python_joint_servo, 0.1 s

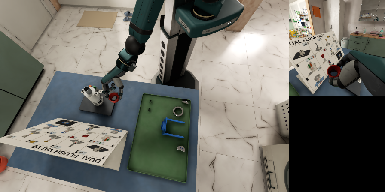R joints 73 34 112 -18 54, 282 -588 1053, 59 -25 -77, -39 -92 0, 17, tips 14 24 124, 15 67 126, 7 45 63. Torso joints 733. Base. Camera 562 -524 1582, -39 10 -91, 41 91 -7
arm.servo_j([1.267, 0.589, 1.962, -0.318, 0.941])
arm.gripper.move(0.017)
arm.move_thumb(0.014, 0.024, 0.124)
arm.move_index(0.015, 0.067, 0.126)
arm.move_middle(0.007, 0.045, 0.063)
torso.move(0.733)
base.move(0.000, 0.000, 0.000)

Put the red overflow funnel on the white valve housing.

arm.servo_j([1.348, 0.633, 1.876, -0.275, 0.941])
arm.gripper.move(0.003)
arm.move_thumb(0.015, 0.036, 0.121)
arm.move_index(0.017, 0.054, 0.122)
